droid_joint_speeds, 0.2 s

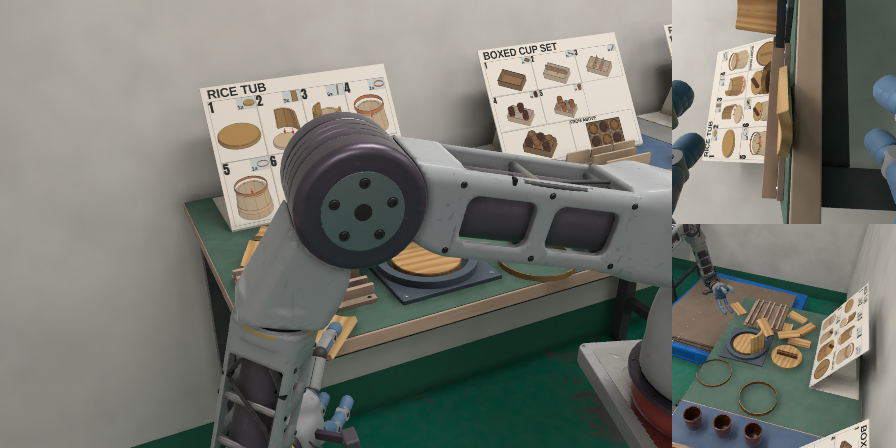R joints -9 68 98 -59 98 -18, 734 -150 8, -39 -92 1, -9 3 -100, 106, tips 18 -61 147, 18 61 146, -18 61 147, -18 -61 146. Torso joints 360. Camera 723 543 562, -1 -90 -44, -100 4 -5

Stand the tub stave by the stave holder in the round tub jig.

[0.09, -0.01, 0.07, -0.07, -0.05, 0.01, 0.30, 0.000, 0.033, 0.000, 0.000, -0.034, 0.000, 0.000, -0.035, 0.000, 0.000, 0.034, 0.000, 0.000]
